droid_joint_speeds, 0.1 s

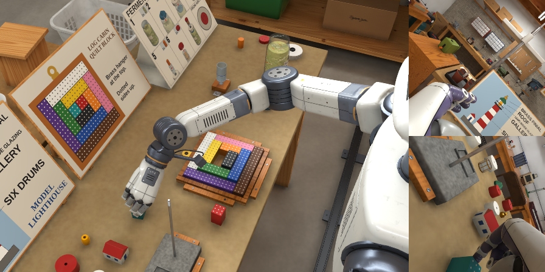R joints 68 24 -79 77 94 -45 -70, 621 21 39, 40 15 -90, -22 97 6, 16, tips 15 23 124, 15 64 125, 6 43 74, -10 40 66, -21 39 59. L joints -5 19 51 124 80 -63 49, 454 421 257, 65 -76 -6, -76 -65 -3, 96, tips 15 12 123, 21 -106 124, 4 -106 125, -13 -107 122, -28 -104 102. Torso joints 660. Base. Camera 197 569 1043, 27 -62 -74, -92 -39 0

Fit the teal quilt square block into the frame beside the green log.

[0.06, 0.03, 0.01, 0.07, -0.01, -0.04, 0.08, 1.00, -0.008, 0.020, -0.005, 0.002, -0.015, -0.008, 0.000, 0.000, 0.000, 0.000, 0.000, 0.000, 0.010, 0.000, -0.013, 0.00, 0.00, 0.00, 0.00, 0.00, 0.00, 0.00, 0.00, 0.000, 0.000, 0.000, 0.000, 0.000, 0.000, 0.000, 0.000, 0.000, 0.000, 0.000, 0.000, 0.000, 0.000, 0.000, 0.000, 0.000, 0.000, 0.00]
